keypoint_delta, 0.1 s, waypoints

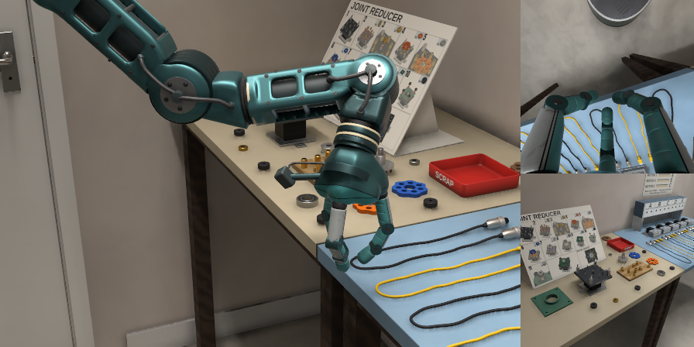R 112 533 998, 0 100 0, 49 0 87, 23, tips 0 -24 152, 15 9 152, -15 9 152. Base. Camera 1477, -1 38 93, 100 3 0

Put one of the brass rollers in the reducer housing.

R501500503510500519488500479t500520491i478487486m522487486 B535502574
